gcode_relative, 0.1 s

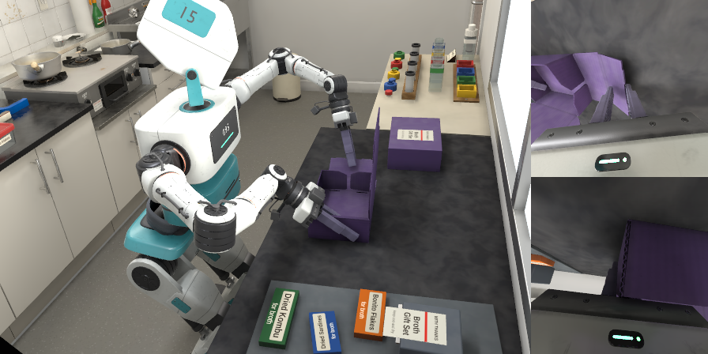R 531 -138 25, 81 3 -59, -3 100 0, 9. L 476 230 32, 28 -40 -87, -3 91 -42, 29. Base. Camera 674 -1188 832, -29 81 -51, 95 29 -8

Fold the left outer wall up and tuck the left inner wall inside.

T1 G91 G1 X0.0 Y0.0 Z0.0 A0.0 B0.0 C0.0 S7.2
T2 G91 G1 X-0.3 Y-2.3 Z5.8 A-0.2 B0.0 C0.1 S11.6
